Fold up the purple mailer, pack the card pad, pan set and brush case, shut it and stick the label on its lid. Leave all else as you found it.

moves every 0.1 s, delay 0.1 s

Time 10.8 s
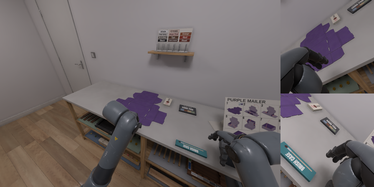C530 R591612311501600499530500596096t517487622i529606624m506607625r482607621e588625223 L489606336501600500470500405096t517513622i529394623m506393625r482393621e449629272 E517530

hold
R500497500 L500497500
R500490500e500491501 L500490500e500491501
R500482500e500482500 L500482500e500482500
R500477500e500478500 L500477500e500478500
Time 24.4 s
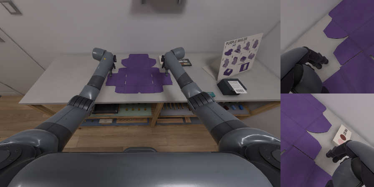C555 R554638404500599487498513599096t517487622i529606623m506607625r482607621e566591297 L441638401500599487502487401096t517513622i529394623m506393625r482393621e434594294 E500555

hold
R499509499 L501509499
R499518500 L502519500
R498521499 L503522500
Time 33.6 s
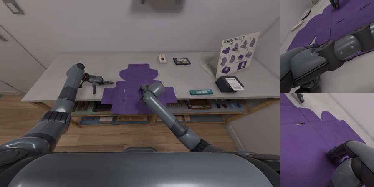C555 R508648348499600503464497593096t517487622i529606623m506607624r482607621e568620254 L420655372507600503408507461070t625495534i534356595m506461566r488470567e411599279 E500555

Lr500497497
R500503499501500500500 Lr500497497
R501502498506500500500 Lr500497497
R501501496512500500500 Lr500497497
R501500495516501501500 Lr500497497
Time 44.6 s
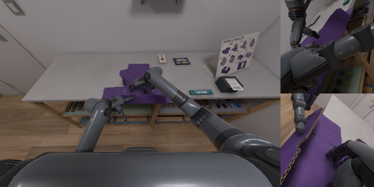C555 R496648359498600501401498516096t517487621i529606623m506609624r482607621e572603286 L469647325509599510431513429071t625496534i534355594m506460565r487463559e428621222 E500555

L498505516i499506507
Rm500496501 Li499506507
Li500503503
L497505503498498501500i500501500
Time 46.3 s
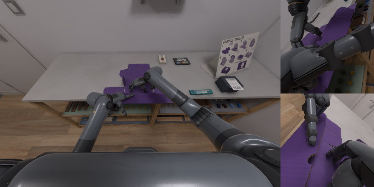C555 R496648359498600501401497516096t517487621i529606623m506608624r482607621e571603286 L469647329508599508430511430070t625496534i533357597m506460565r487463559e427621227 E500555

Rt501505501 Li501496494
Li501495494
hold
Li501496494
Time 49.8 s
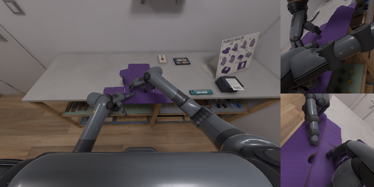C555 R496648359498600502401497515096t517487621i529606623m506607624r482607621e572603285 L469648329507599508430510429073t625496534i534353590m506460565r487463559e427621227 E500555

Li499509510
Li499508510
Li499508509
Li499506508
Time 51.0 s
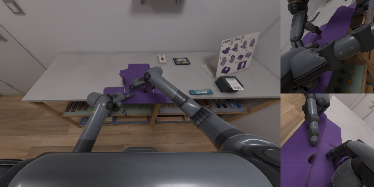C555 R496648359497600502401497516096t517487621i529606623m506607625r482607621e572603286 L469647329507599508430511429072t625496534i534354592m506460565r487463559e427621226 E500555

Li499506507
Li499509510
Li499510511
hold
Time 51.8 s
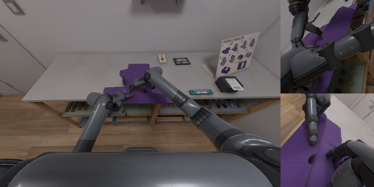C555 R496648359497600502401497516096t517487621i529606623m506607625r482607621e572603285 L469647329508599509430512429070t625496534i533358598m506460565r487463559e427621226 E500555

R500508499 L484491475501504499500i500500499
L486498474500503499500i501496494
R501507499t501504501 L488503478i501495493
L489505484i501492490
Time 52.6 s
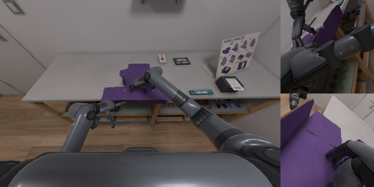C555 R496648359497600501401497516096t517488621i529606623m506606625r482607621e572603285 L453647312510599509426513434071t625496534i534356594m506460565r487463559e419613207 E500555

L476506494
Rm500496501 L491503499
L499501501i500500499
Li500499499
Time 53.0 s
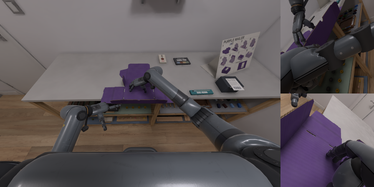C555 R496648359497600501401497516096t517489621i529606623m506606625r482607621e572603285 L446648310510599508425513436071t625496534i533357597m506460565r487463559e417612205 E500555

Li500500499
Li500501501
Rm500497500 Li500501501
hold
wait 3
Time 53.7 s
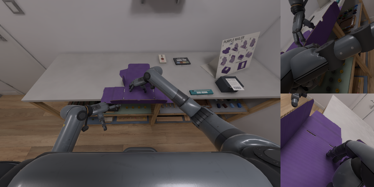C555 R496648359498600501401498515096t517489622i529606623m506606625r482607621e572603285 L446648310510599508425513435071t625496534i533357596m506460565r487463559e417612205 E500555

hold
Rm500498501
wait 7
Rm500499501
hold
hold
Rm500499500
hold
hold
hold
L487508502500501500500
L474516503500502500500
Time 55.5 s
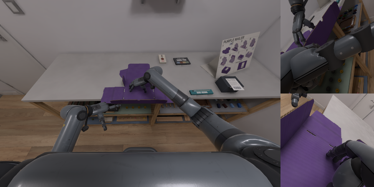C555 R496648359498600501401498516096t517489622i529606623m506607625r482607621e572603285 L444649310510599508424513436071t625496534i533357596m506460565r487463559e416611205 E500555

Rm500499500 L468519504500502500500
L471517506500502500500
L482509513500502500500
Rm500500501 L492501520500502500500
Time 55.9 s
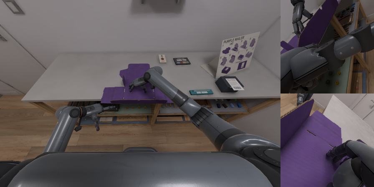C555 R496648359498600501401498516096t517489622i529606623m506607624r482607621e572603285 L433656313510599508422513439071t625496534i533357596m506460565r487463559e411611209 E500555

L497497523501502500500
L498497524501502499500
L501497524500503499500
L504497525500504500500e499505528
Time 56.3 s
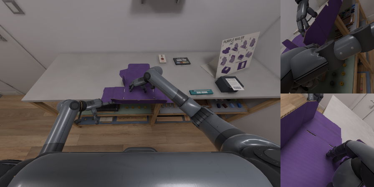C555 R496648359498600501401497516096t517489622i529606623m506607625r482607621e572603285 L432655322511599508420514441070t625496534i533357597m506460565r487463559e409612217 E500555

L508497526500504500500i500500499
Rt502503500 L511497525500505500500
L514497523499506501500i500499498
L517497521499507502500
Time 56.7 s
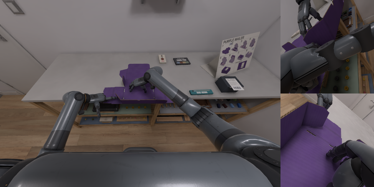C555 R496648359498600501401498515096t517489621i529606623m506607625r482607621e572603285 L437653333512599507415514449070t625496534i533358597m506460565r487463559e408614233 E500555

L520496518499509503500i500497497
L523495514499511503500i500499500
L525495508498511504500i500501503
Rt501502501m500500499 L525495502498511505500
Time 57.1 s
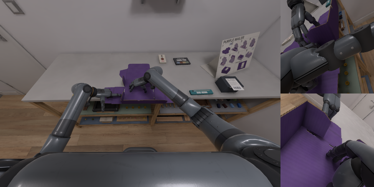C555 R496648359498600501401498515096t517489621i529606623m506607625r482607621e572603285 L447651339507600503408508462071t625496534i533357596m506460565r487463559e407613244 E500555

L523496496498510505500
L521498491498509505500i500497496
L518501486498508504500
Rm500501501 L513504483499506502500
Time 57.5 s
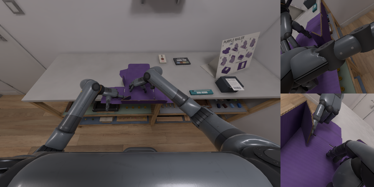C555 R496648359498600501401498515096t517488621i529606623m506606624r482607621e572603285 L455650336501600501403501474070t625496534i533359599m506460565r487463559e408612248 E500555

L507504489500503500500i501496494
L501502498i501496494
L493500512500496497500
L484498523501492495500i501496494
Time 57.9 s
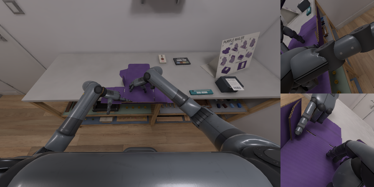C555 R496648359498600501401498515096t517489622i529606623m506607625r482607621e572603285 L457651333501600500403501477071t625496534i533356596m506460565r487463559e408613246 E500555

L475499521502489495500i501496494
L468501511502488496500e499501490
L467500497501489497500i500498497e497502479
L470498486501490498500i500499499
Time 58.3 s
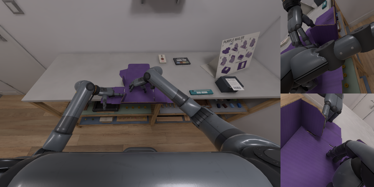C555 R496648359498600501401498515096t517489622i529606623m506607625r482607621e572603285 L446651339508600503408508462072t625496534i534354593m506460565r487463559e407613246 E500555

Rm500501500 L473496478501492499500
L475495473501493499500i500500499
L476494470501493498500i500501501
L479495472500494498500i500502503
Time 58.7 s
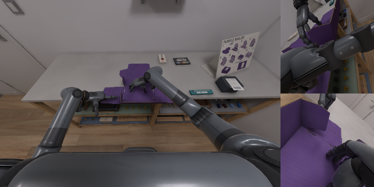C555 R496648359498600501401498515096t517489622i529606623m506607625r482607621e572603285 L434648329509599506414511451072t625496534i534355593m506460565r487463559e405612232 E500555

L487497484500496499500i500502503
L495500496500499500500
L500501501i500501501
hold
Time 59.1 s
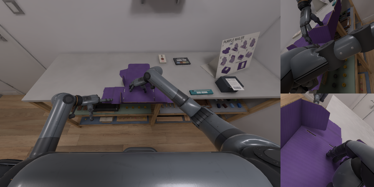C555 R496648359498600501401498515096t517489622i529606623m506607625r482607621e572603285 L429647323510599507416513447071t625496534i533357596m506460565r487463559e405611222 E500555

hold
Rm500501500
L499501501
hold
L500501501
hold
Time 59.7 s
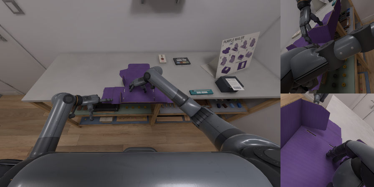C555 R496648359498600501401498515096t517489622i529606623m506607625r482607621e572603285 L429647323510599507416512447071t625496534i533357596m506460565r487463559e405611222 E500555

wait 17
Rm500502500
hold
hold
hold
Rm500501500
hold
hold
L498508488500496500500
L496516476500492500500
L495518470500491500500
L496519472500491500500
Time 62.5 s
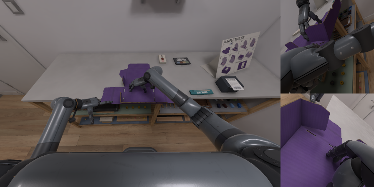C555 R496648359498600501401498515096t517489622i529606623m506608624r482607621e572603285 L428652316510599508421512441071t625496534i533357596m506460565r487463559e409610211 E500555

L499524483500492500500e520500476
L504528494500492499500
L505530499500492499500
L506528501501492499500
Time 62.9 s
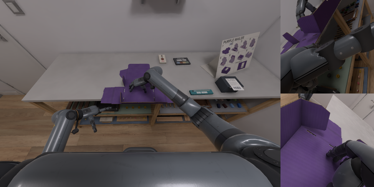C555 R496648359498600501401498515096t517489622i529606623m506608624r482607621e572603285 L429662310510599509429513431071t625496534i533357596m506460565r487463559e416611204 E500555

Rm500500501 L506517510501495500500
L507506519501497500500
Rm500499500 L507501524501498499500
Rm500499500 L506500523501498499500
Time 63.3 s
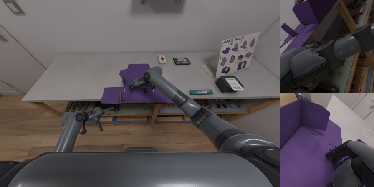C555 R496648359498600501401498515096t517489622i529606623m506608625r482607621e572603285 L431668314510599511434515426071t625496534i533357596m506460565r487463559e419613206 E500555

L503492516
L501483508501499499500
L501477505502500499500e499501501
L503474505501502499500i500501500e498501503
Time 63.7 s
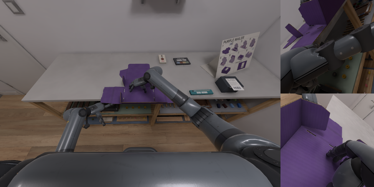C555 R496648359498600501401498515096t517489622i529606623m506608624r482607621e572603285 L433665320511599513436517425071t625496534i533357596m506460565r487463559e419615211 E500555

L506473507501503499500i500500499
L509474509501503499500i500498497
L513477509500503499500i501496495
Rm500498500 L517479509500504499500i501495494
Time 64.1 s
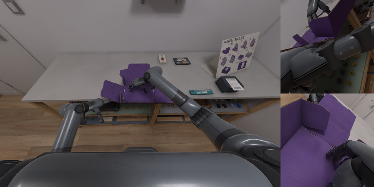C555 R496648359498600501401498516096t517489622i529606623m506608624r482607621e572603285 L435654323512598514433518428070t625496534i533359598m506460565r487463559e418615213 E500555

L521483508499503500500
Rm500498501 L525486507499502501500i500497497
L527491504498501502500i500499499
L526495502498501502500i500500501
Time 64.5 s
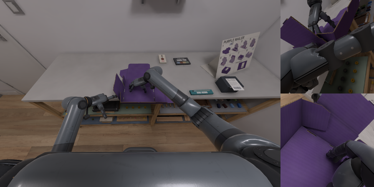C555 R496648359498600501401498516096t517489622i529606623m506608624r482607621e572603285 L444646326512598512430517431071t625496534i533356595m506460565r487463559e417616218 E500555

L517499500i500500501
L506501499499500501500
L488501494i500498497
L472502489i501496494e494495487
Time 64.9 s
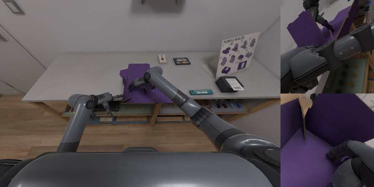C555 R496648359498600501401497515096t517489622i529606623m506607625r482607621e572603285 L450645326510599510430514430070t625496534i533358598m506460565r487463559e418617219 E500555

L466506487499503501500i501496494
L468507485498505501500i501496494
Rm500498500 L473501478497507502500i501496494
L479493472497508503500i501496494
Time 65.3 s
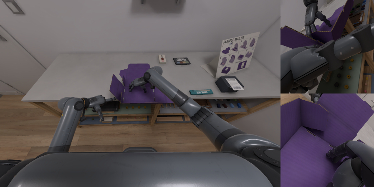C555 R496648359498600501401498515096t517489622i529606623m506607625r482607621e572603285 L438646320509599509427513432071t625496534i533357596m506460565r487463559e414614215 E500555

L488493480498506503500i500497496
L496498493499502501500
Li500499499
hold
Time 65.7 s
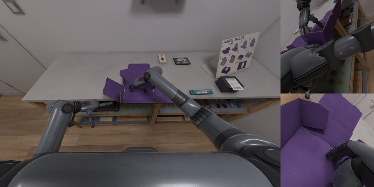C555 R496648359498600501401498515096t517489622i529606623m506607624r482607621e572603285 L432644312507600506422509438072t625496534i534355594m506460565r487463559e410610210 E500555

hold
L500500501i500501501
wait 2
Li500502502
Rm500498501
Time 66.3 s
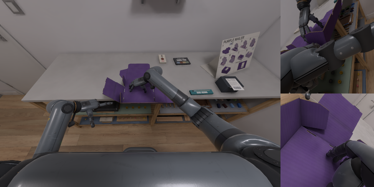C555 R496648359498600501401498515096t517489622i529606623m506607624r482607621e572603285 L432644312507600506422509438071t625496534i533357596m506460565r487463559e410610210 E500555

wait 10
Rt502503500
hold
hold
hold
hold
hold
Rm500497500
hold
hold
hold
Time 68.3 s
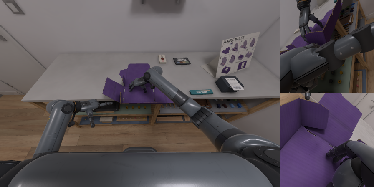C555 R496648359498600501401498515096t517489621i529606623m506607624r482607621e572603285 L432644312507600506422509438070t625496534i533358597m506460565r487463559e410610210 E500555

Rm500497501
hold
hold
hold
hold
hold
Rm500496501
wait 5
Rt501503501
hold
hold
hold
Rm500497501
hold
R501504499 L500499501500501500500t498503510i499508509m500501510r500502509
R501491499 L495484503500508501500t484513541i496537526m500480547r500488546
R502474500m500497501 L489465504499518503500t460519565i496535526m500438559r496445562
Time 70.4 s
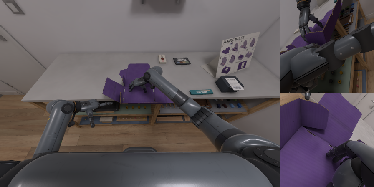C555 R496648359498600501401498515096t517489621i529606623m506607625r482607621e572603285 L432644312507600506422509438070t624496535i533359598m506461567r487463561e410610210 E500555

R514469504500501501500t500498500m500501500 L486455505498524504500t431517570r495433550
R531480507500502501500t499496500m500503499 L486453505498525504500t408505551m500452516e471487542
R544490510500503501500t499496500 L488453506498523503500t429498526m500479499r497472500e475486542
R549494512500504501500 L492456508498520503500m500491499r499488498e470475538
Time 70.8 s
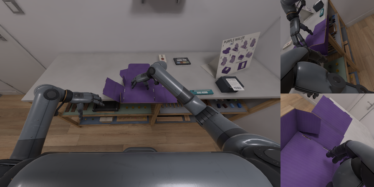C555 R503638360497600501401497517096t518489622i529606623m506605625r482607621e577601285 L427627314503600503406504466096t560518614i529393623m506402626r483405623e398606224 E500555

R551496513500504500500 L509470516498506503500e477477532
R551496513500503500500 L530486526499490502500t495499500
R551496512500503501500 L542495531499481501500
R551497512500504501500 L545496532500479501500
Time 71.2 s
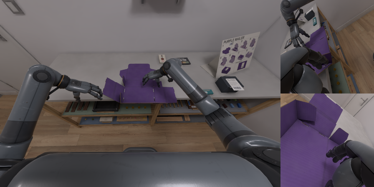C555 R527636366496600502403496523096t517487622i529606623m506607624r482607621e589598281 L433614322499600499404499472096t518513622i529394623m506393625r482393621e390599242 E500555

R551497513500504500500 L545496532500479501500
R551496513500503500500 L545496533501479501500
R550495513500503500500 L545500531502478500500
R550496512500503501500 L546505528502477499500e524513527
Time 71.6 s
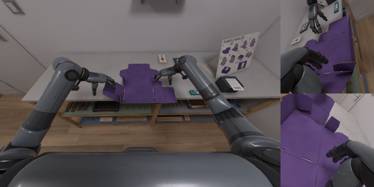C555 R549634371495600502404495528096t517487622i529606623m506607624r482607621e595594281 L451612336497600498418496444096t517513622i529394623m506393625r482393621e395600256 E500555

R551496512500504501500 L548509525503476498500e529516524
R551496512500504500500 L548512524503475498500e533516521
R551495513500503500500 L548513524503475498500
R549496512500503500500 L548514523504475498500
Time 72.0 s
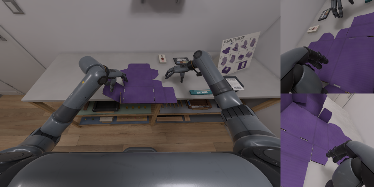C555 R571632376494600502406493533096t517487622i529606623m506607624r482607621e598588284 L471616347499600499443498418096t517513622i529394623m506393625r482393621e408606267 E500555

R533497508 L541519519504479498500
R512499503500501500500 L531526513503485499500
L517535507502492499500
L505540502501497499500
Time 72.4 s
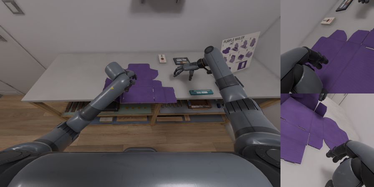C555 R582632379493600502407493535096t517487622i529606623m506607624r482607621e597584286 L487626355500600502467502406096t517513622i529394623m506393625r482393621e420611269 E500555

L500530499
L500512499
L501502500
hold
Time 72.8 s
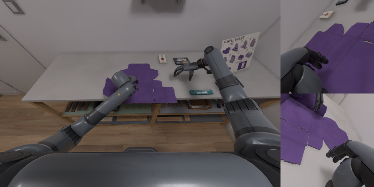C555 R582631379493600502407493535096t517487622i529606623m506607624r482607621e598585286 L488635355501600503468503405096t517513622i529394623m506393625r482393621e420612267 E500555

hold
hold
hold
L500499499
hold
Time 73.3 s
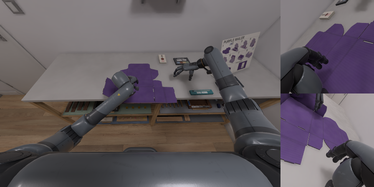C555 R582631379493600502407493535096t517487622i529606623m506607624r482607621e598585286 L488635355501600503468503405096t517513622i529394623m506393625r482393621e420612267 E500555

hold
Rt503498500i500503499m500499500r500499500
Rt516487494i501508496m500486501r501491501
Rt516484492i501506497m500484501r501484503
Rt516487493i501506497m500486502r501484502
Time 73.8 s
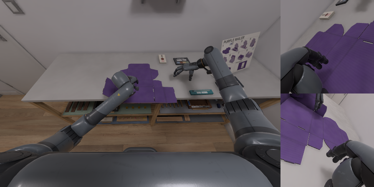C555 R582631379493600502407493535096t526481620i529610622m506600625r482602622e598585286 L488635355501600503468503405096t517513622i529394623m506393625r482393621e420612266 E500555

Rt517493494i501507497m500484499r501484501
Rt517498496i501507497m500484499r501484500
Rt517499496i501507497m500485498r501484499
Rt517500494i501506496m500485496r501485498
